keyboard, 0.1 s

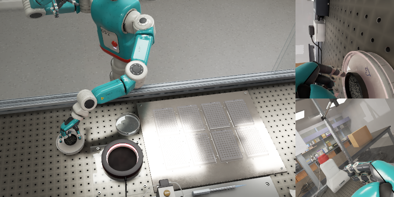R -243 655 927, 65 4 -76, -76 -5 -65, 63, tips 10 -8 81, 14 69 82, 3 70 83, -8 70 80, -19 69 68. L -235 1001 625, 11 86 -49, 97 0 23, 41, tips 9 3 82, 10 -65 83, 4 -29 48, -6 -27 43, -14 -26 39. Camera 1024, 3 77 64, 100 -5 0

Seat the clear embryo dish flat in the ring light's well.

L> d1 r3 x1
